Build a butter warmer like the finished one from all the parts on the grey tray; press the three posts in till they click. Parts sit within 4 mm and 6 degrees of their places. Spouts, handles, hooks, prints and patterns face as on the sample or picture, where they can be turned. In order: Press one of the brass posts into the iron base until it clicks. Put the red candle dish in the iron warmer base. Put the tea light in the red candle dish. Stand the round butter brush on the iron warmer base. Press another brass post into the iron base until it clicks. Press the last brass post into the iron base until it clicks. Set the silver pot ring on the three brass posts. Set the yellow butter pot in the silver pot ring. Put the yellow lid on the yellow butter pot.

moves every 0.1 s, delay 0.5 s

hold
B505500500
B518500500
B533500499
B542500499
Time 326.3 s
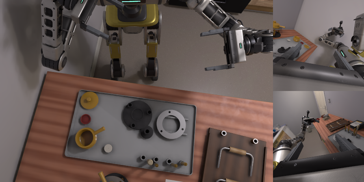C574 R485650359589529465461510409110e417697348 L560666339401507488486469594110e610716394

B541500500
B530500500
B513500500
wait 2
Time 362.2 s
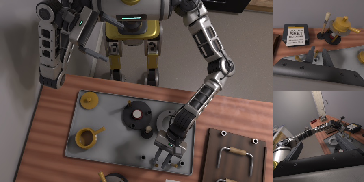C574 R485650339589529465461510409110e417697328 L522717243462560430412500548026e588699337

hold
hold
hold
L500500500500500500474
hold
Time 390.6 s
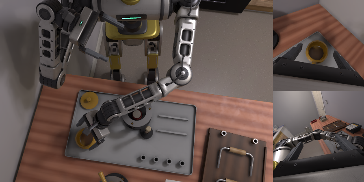C574 R485651339589529465461510409110e417697328 L445728271440571463448500585105e541688325

hold
hold
hold
L500500500500500500460
L500500500500500500460
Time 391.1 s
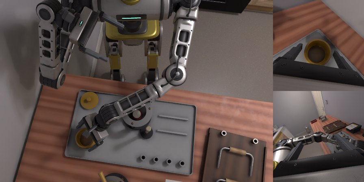C574 R485651339589529465461510409110e417697328 L443736270440571463448500585105e538692327

L500500500500500500460
L500500500500500500490
L500500500500500500490
L500500500500500500490
hold
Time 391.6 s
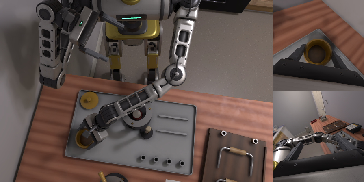C574 R485651339589529465461510409110e417697328 L443736269440571463448500585084e537692327

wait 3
L500490500500499500500
L500478500500498500500
L503465499500494500500
L508457499500490500500
L523458499500487500500
L539465499500484500500e535475495
L549473499500482500500e540478497
L552478501500482500500
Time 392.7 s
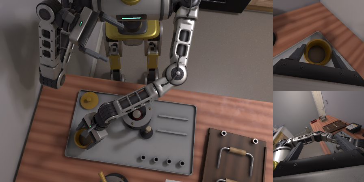C574 R485651339589529465461510409110e417697328 L443730269441571462446500584084e538690326

L552482506500481500500
L551483511500481500500
L548485520501481500500
L545486528501481500500
L542489535500482500500
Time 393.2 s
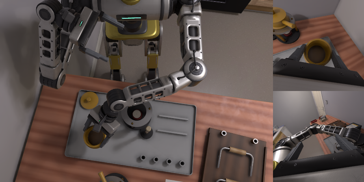C574 R485651339589529465461510409110e417698328 L461711269454571446424501565084e552677324

L538493539500484499500
L532503538501487499500e517494506
L526512532501490500500
L516518520
L507518509
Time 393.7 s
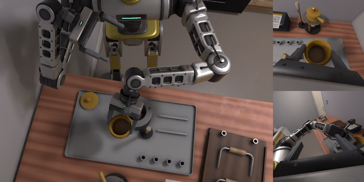C574 R485651339589529465461511409110e417698328 L487702279475570433406500535084e570671326

L502512503
hold
hold
hold
L499502499500500499500
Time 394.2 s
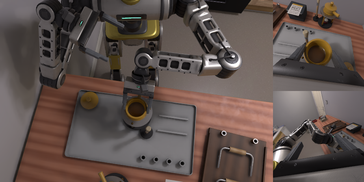C574 R485651339589529465461510409110e417698328 L501706295487570430402500517084e579670329

L499505499
L500508500
L500510501501500500500
L500512501
L500513500
L500511500
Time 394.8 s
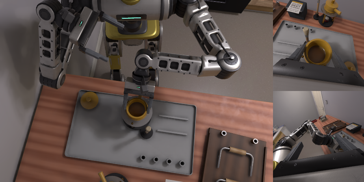C574 R485651339589529465461510409110e417698328 L501708295488571430402500517084e580672329

L500508500
hold
L500501500
hold
hold
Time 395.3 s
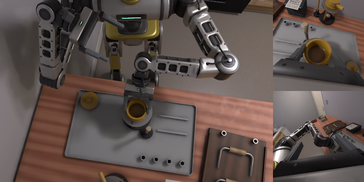C574 R485651339589529465461510409110e417697328 L501714295488572431402501517084e579675329

L500500500500500500511
hold
hold
hold
hold
hold
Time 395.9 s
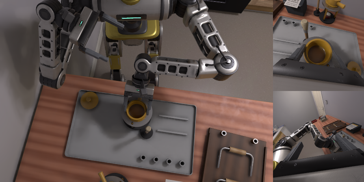C574 R485651339589529465461510409110e417698328 L501716295488571431402501517084e579676329

L501492503
L501482508
L499474516500502500500
L495473523500504500500e498482500
L482486529499509501500e489489497
L469503533498513501500e478499493
L461513532498515501500
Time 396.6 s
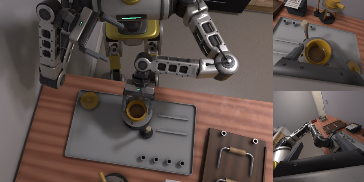C574 R485651339589529465461511409110e417698328 L501715296488571431402501517095e580676329

L459516529499517501500
L458518524499517501500
L458519519498517501500
L456520512498518502500
L454521507498518502500e478513498
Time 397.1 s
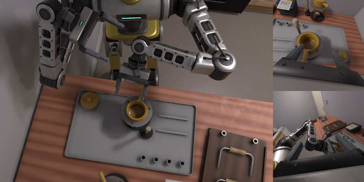C574 R485651339589529465461510409110e417698328 L492707311477570432405500533095e575670328

L454523502498517501500e476511499
L455524498499515501500e477513500
L461524493499512502500e481514501
L469522489499509501500
L480516487
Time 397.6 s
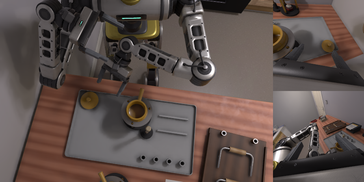C574 R485651339589529465461510409110e417697328 L468718321454567441421500561095e560677324

L489511488
L496506493500500501500
hold
L501500499
hold
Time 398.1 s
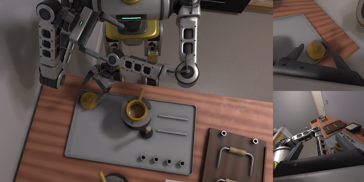C574 R485651339589529465461510409110e417697328 L447730319441565452437500578095e548684324

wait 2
L499506499500500500460
L497511497500500500460
L496514497500500500460
L496515496500500500483
L496513497
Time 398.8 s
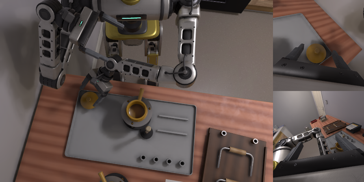C574 R485651339589529465461510409110e417697328 L445732316440564452437500578095e547686324

L497510498
L499505499
hold
hold
L500500500
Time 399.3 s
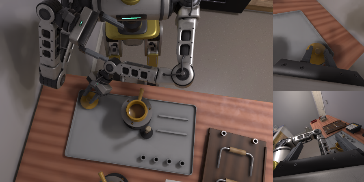C574 R485651339589529465461510409110e417697328 L444738315441564452437500578038e545690325

L500500500500500500479
hold
hold
hold
hold
L500500500500500500495
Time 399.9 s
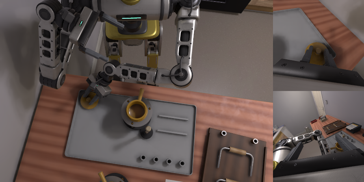C574 R485651339589529465461510409110e417697328 L443741314440564452437500578038e545691326

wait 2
L500490500
L502479498e502484497
L509471491e512475495
L518467483
L526465475
L531466471
L533467471
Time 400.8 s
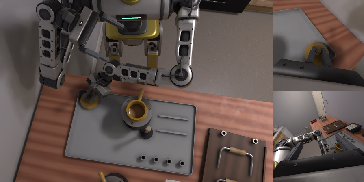C574 R485651339589529465461510409110e417697328 L443739314440564452437500578020e545691325

L535467473e535474506
L538467478e537475509
L541467484e539477513
R500500500 L544469491e541480517
L546471497e542483521
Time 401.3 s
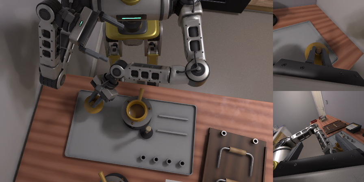C574 R485651339589529465461510409110e417697328 L454722304440564452437500578020e558677324

L548474503
L548482507
L541500506
L531518504
L517525503
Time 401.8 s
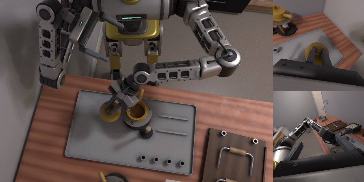C574 R485651339589529465461511409110e417698328 L475704294440564452437500578020e580664330

L506521501
L501512500
Le499498500
hold
hold
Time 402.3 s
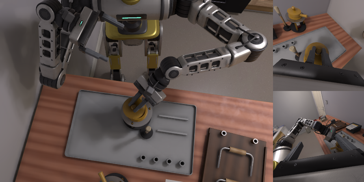C574 R485651339589529465461510409110e417698328 L498699296440564452437500578020e600664343

L500504500
L500508500
L500508500
L500506500
L500503500
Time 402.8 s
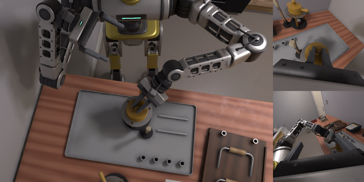C574 R485651339589529465461510409110e417697328 L500705296440564452437500578020e602667344

hold
hold
L500500500500500500511
hold
hold
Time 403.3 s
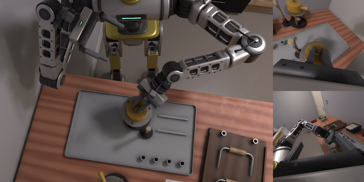C574 R485651339589529465461510409110e417697328 L500708296440564452437500578020e602668343

hold
hold
hold
L502491502
L504484504
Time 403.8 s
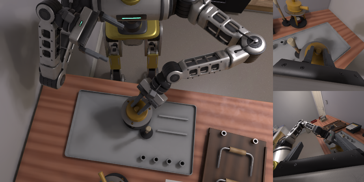C574 R485651339589529465461510409110e417697328 L500708296440564452437500578031e602669343

L503487504
L501496502
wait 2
L507483505500500500540
L515466511500500500540
L524463519500500500540e520483527
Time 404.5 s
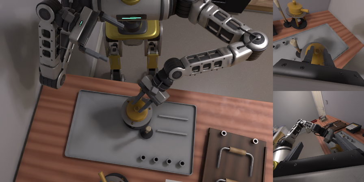C574 R485651339589529465461510409110e417697328 L501704298440564452437500578031e603667345

L530469525500500500519
L530474525
L527478522
L520484517
L514489511
L507495505
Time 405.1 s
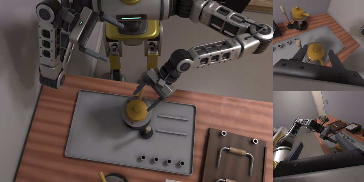C574 R485651339589529465461511409110e417697328 L507693302440564452437500578083e608662352

hold
hold
hold
L500500500
hold
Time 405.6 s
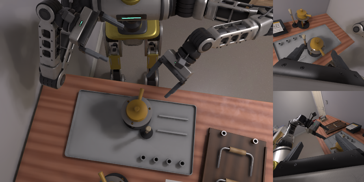C574 R485651339589529465461510409110e417698328 L520682312440564452437500578090e618662367

hold
hold
hold
hold
hold
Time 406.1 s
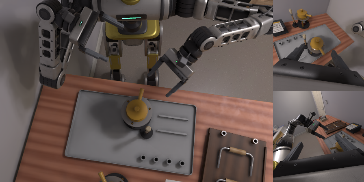C574 R485651339589529465461510409110e417697328 L521681313440564452437500578090e618662367

hold
hold
hold
hold
hold
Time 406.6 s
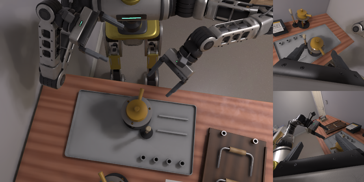C574 R485651339589529465461510409110e417697328 L521681313440564452437500578090e618662367

done
